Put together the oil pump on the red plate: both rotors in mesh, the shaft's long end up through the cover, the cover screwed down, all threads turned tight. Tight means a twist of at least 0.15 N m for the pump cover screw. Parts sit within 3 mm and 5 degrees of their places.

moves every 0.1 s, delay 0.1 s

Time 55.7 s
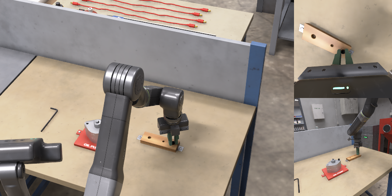C542 R506852579500600500598500519012e469727526

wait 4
R499500500
hold
hold
R499500499
hold
R499498499
R499490499
R498480500501499500500
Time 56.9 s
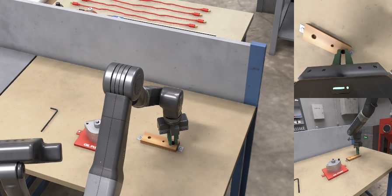C542 R505852579500600500598500519012e468727526

R492472501501493500500
R483470503500485500500
R470472506499472500500
R458476510500460500500
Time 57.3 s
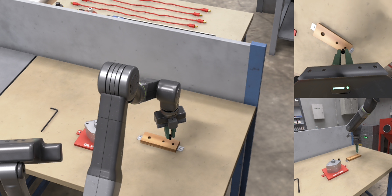C542 R502841580500600501595500530012e464721521

R452482512500453500500
R450486511500450500500
R450488512500449500500
R450489512500449500500
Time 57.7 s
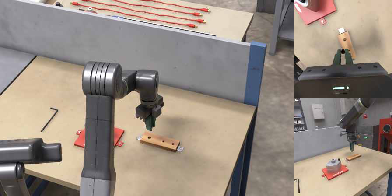C542 R482833584500600500555500583012e453717517

R450489512500449500500
R450489512501449500500
R450489512500449501500
R450489511500449501500
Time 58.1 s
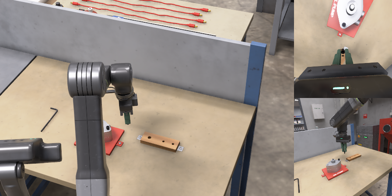C542 R460828589501600500481500598012e443715516

R450490511500449500500
R450491511500449500500
R451497512500449501500
R455504511500452501500
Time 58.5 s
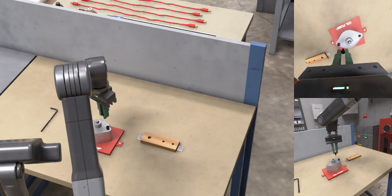C542 R437824594501600500417501556012e433716516

R466512508501462501500
R478519504501473501500
R490518501500486500500
R497514500500495500500
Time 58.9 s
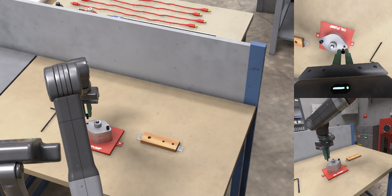C542 R422829598500600500400500501012e426720520

R500508499
R501504498
hold
hold
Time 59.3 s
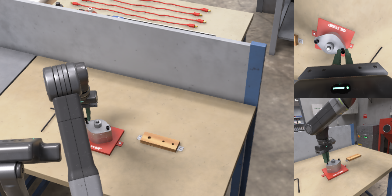C542 R421834598500600500400500497012e425721522

hold
hold
hold
R501499499
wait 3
R501500499
R501501499
R501503499
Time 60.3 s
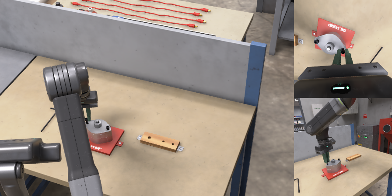C542 R421834598500600500400500497012e425722522

R501503499
R501503499
R501503498
R501504498
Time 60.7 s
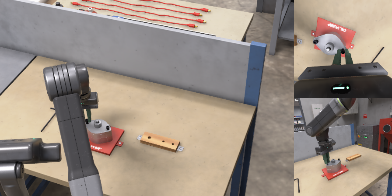C542 R421836598500600500400500497012e425722523

R500504499
R500502499
hold
hold
R501500499500523500500
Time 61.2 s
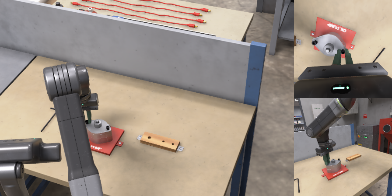C542 R421838598500600500400500497012e425723524

R501500499500546500500
R501500499500554500500
R501500499500555500500
R501500499500555500500
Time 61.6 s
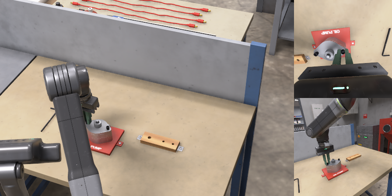C542 R421838598500600500413500549012e425723524

R501500499500555500500
R501500498500555500500
R501500498500554500500
R501500498500554500500
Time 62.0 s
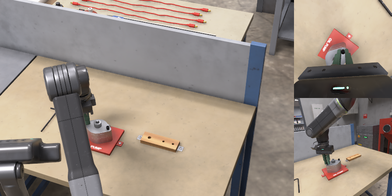C542 R421838598500600500478500598012e425723524

R501500498500555500500
R501500498500555500500
R501500498500555500500
R501500498500555500500
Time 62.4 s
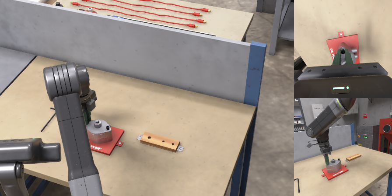C542 R421838598500600500557500582012e425723524

R501500498500555500500
R500500498500554500500
R500500498500554500500
R500500498500555500500
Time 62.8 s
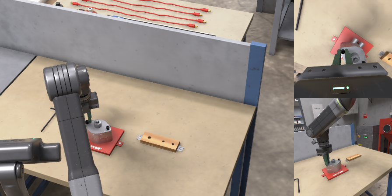C542 R421838598500600500599500514012e425723524

R501500498500555500500
R501500498500555500500
R500500498500555500500
R500500498500554500500
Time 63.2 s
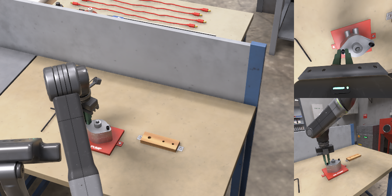C542 R421838598500600500577500436012e425723524

R500500498500554501500
R500500498500555501500
R500500499500555500500
R500500499500555500500
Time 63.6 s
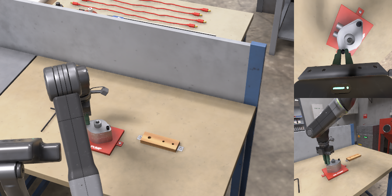C542 R421838598500600500505500400012e425723524

R500500499500555500500
R500500499500554500500
R501500499501550500500
R501500499501532500500
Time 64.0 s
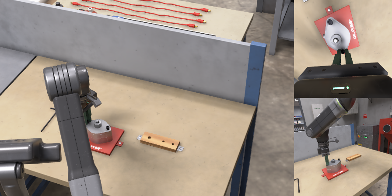C542 R421838598500600500430500428012e425723524

R501500499500512500500
hold
hold
R500500499500499500510
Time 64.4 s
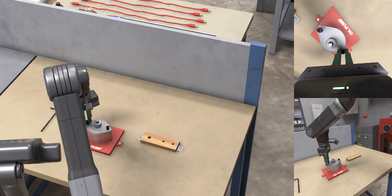C542 R421838598500600500413500451012e425723524

R500500499500499500509
hold
hold
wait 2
R501498498501496500500
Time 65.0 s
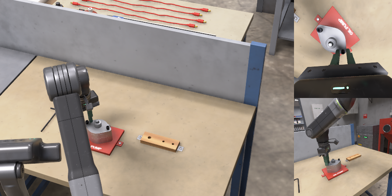C542 R421838598500600500413500451021e425723524

R501499498501477500500
R501499499500457500500
R500500499500447500500
R500500499500445500500
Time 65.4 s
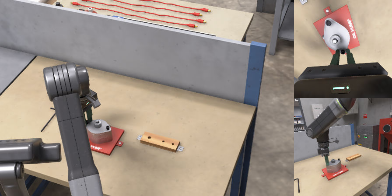C542 R421838598500600500442500419021e425723524

R501499498500445500500
R501499499500446500500
R501500499500446500500
R500500499500445500500
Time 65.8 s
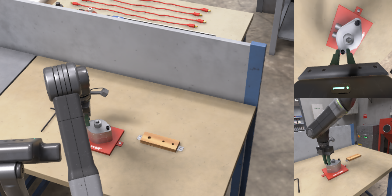C542 R421838598500600500520500402021e425723524

R500500499500445500500
R500499498500445500500
R501499498500446500500
R501499499500446500500
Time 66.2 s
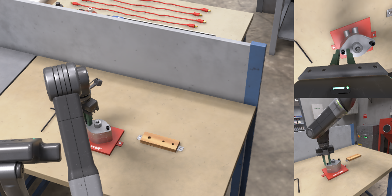C542 R421839598500600500586500449021e425723524

R501499499500445500500
R500499499500445500500
R500499499500446500500
R500499498500446500500
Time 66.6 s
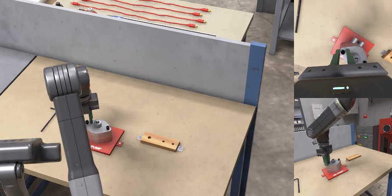C542 R421839598500600500596500529021e425723524

R501499498500445500500
R501499499500445500500
R501499499500445500500
R500499499501445500500
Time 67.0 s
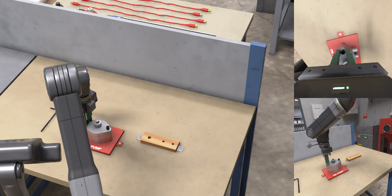C542 R421839598500600500544501590021e425723525

R500499498501446500500
R500499498500446500500
R501499499500445500500
R501499499500445500500
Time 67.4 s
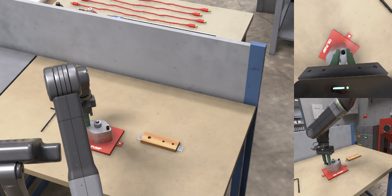C542 R421839598500600500463500593021e425723524

R501499499501446500500
R500499499501446500500
R500499499500445500500
R500499499500449500500
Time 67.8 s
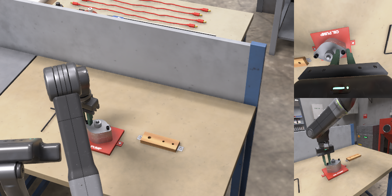C542 R421839598500600500407500536021e425723524

R501499498500469500500
R501499498500489500500
hold
R500499499500500500479
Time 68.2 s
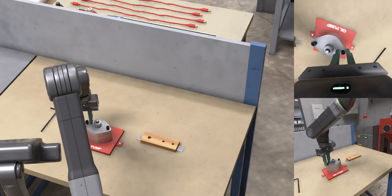C542 R421839598500600500400500498021e425723524

hold
hold
R501499499
hold
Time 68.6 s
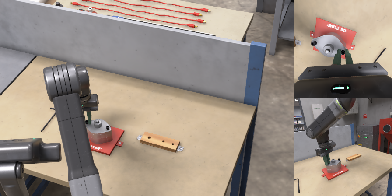C542 R421839598500600500400500498012e425723525

hold
R501499499501504500500
R501499499501523500500
R501499499500543500500
R501499499500553500500
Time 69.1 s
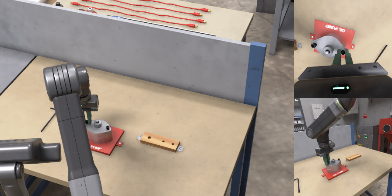C542 R421839598500600500401500513012e425723524

R501499499500555500500
R501499499500555500500
R501499499501554500500
R501499499501554500500
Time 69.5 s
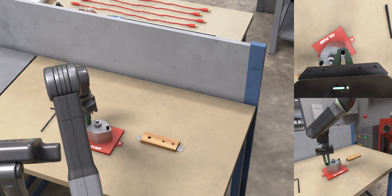C542 R421839598500600500441500581012e425723525

R501499499500555500500
R501499498500555500500
R501499498500554500500
R501499498500554500500
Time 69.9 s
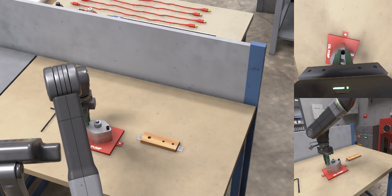C542 R421839598500600500520500598012e425723524

R501499498500555500500
R501499498500555500500
R501499498500555500500
R501499498500555500500
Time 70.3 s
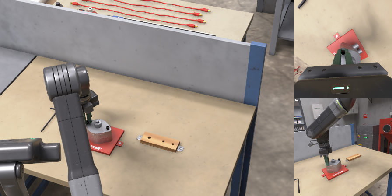C542 R421839598500600500585500552012e425723524

R501499498500554500500
R501499498500554501500
R501499498500555501500
R501499498500555500500
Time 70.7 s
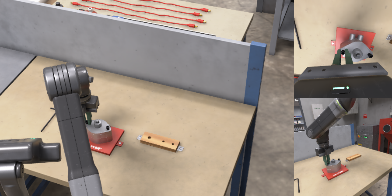C542 R421839598500600500596500473012e425723524

R501499498500554500500
R500499498500554500500
R500499498500555500500
R500499498500555500500
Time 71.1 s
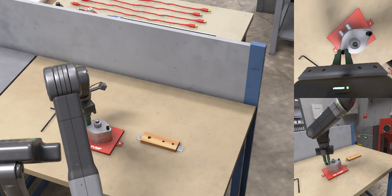C542 R421839598500600500545500411012e425723524

R500499498500555500500
R501499498500555500500
R501499498500554501500
R501499499500554500500
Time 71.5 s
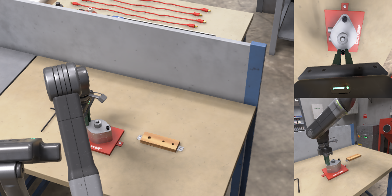C542 R421839598500600500464500407012e425723524

R500499499500551500500
R500499499500532500500
hold
hold
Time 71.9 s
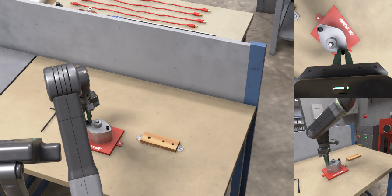C542 R421839598500600500413500450012e425723525

R501499499500500500500
R501499499500500500510
R501499499501500500509
hold
R500499498500500500500
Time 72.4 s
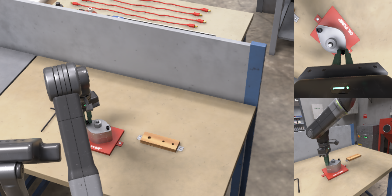C542 R421839598500600500413500451021e425723525

R500499498500496500500
R500499499500477500500
R501499499500457500500
R501499499500448500500
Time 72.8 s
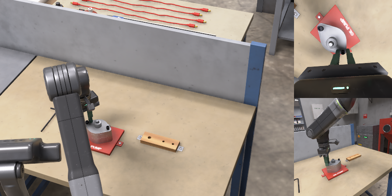C542 R421839598500600500421500439021e425723525

R501499498500446500500
R500498498500445500500
R500498499500445500500
R500499499500445500500
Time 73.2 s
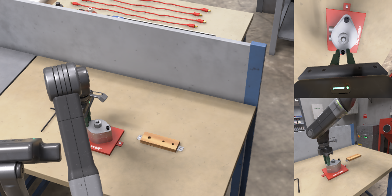C542 R421839598500600500489500401021e425723524

R501499499500445500500
R501499498500445500500
R501499498500446500500
R500499499500446500500
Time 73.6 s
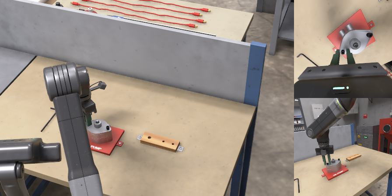C542 R421839598500600500566500425021e425723524

R500499499500445500500
R500499499500445500500
R501499499500446500500
R501499499500446500500
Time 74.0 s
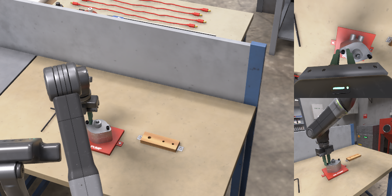C542 R421839598500600500600500498021e425723524

R501499498500445500500
R500499498500445500500
R500499499500445500500
R500499499501445500500
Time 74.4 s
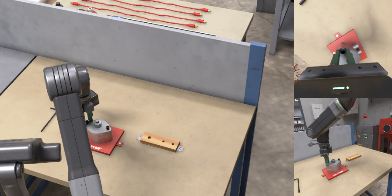C542 R421839598500600500569500572021e425723524

R501499499501446500500
R501499498500446500500
R501499499500445500500
R500499499500445500500
